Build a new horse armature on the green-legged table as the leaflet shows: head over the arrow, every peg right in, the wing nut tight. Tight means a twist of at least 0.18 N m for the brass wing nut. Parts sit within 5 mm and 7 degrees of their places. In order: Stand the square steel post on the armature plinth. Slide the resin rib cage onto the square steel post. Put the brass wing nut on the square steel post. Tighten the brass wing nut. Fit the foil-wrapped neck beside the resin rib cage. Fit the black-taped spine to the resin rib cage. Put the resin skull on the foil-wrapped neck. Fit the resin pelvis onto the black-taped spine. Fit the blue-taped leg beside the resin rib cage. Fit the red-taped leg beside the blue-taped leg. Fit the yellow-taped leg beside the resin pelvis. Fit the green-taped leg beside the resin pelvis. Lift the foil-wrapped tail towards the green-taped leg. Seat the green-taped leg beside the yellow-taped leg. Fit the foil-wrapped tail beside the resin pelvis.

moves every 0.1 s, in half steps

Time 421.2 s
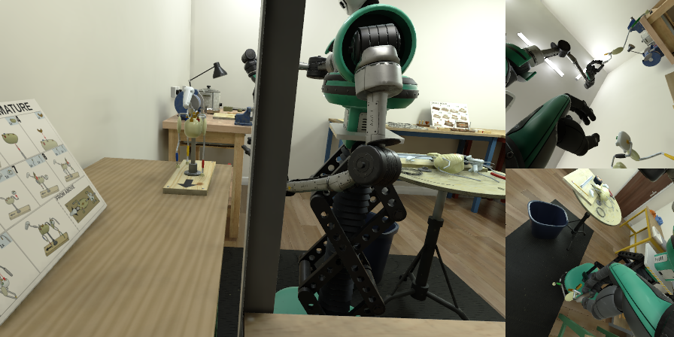C516 R509526621476597492597524489004t515537624i524556626m506556625r490543556l478542551e575482641 L502556530413465533453548426023t515472624i524435625m506434626r490460566l479461559e576545436

R475470458500462500500e465458494
R467470451500462500500e455462489
R462470445499462501500e444462483
R455470438499460501500e437460478
R450472432499460501500e431454468 Le503498489
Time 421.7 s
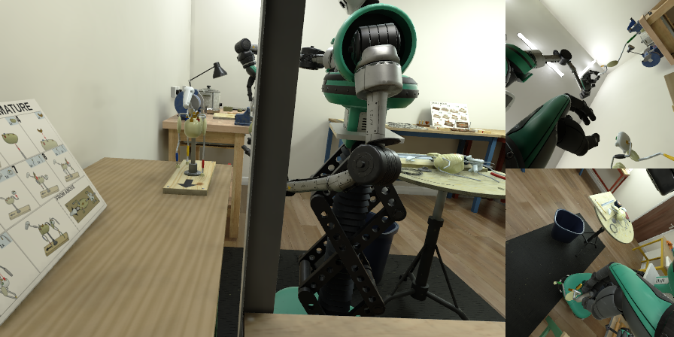C516 R502518607479596484594524522004t515537624i524556626m506556625r490543556l478542551e563472638 L502556530413465534452547426023t515472624i524435625m506434626r490460566l479461559e575544436

R446472430499462501500e430446461
R444470429499462501500e430436452
R444470429497462500500e434430444
R446472428497462500500e436428434
R449472428499462501500e443426427
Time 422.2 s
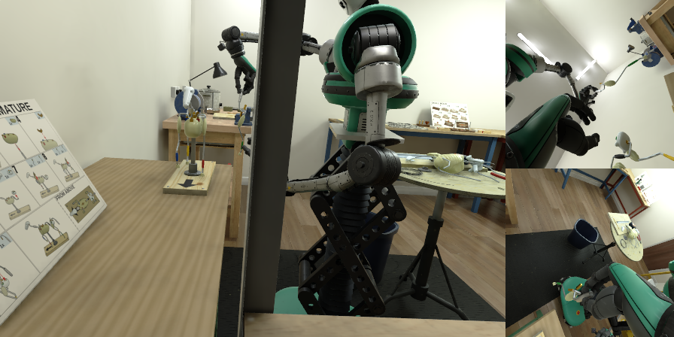C516 R489510588485596477582525552004t515537624i524556626m506556625r490543556l478542551e547457626 L502557530413465534453547426023t515472624i524435625m506434626r490460566l479461559e575545436

R455476425500462500500e449434425
R463480423499466501500e453444424
R468482419499468501500e460454426
R476488417499470501500
R482490414499472501500 L498502504
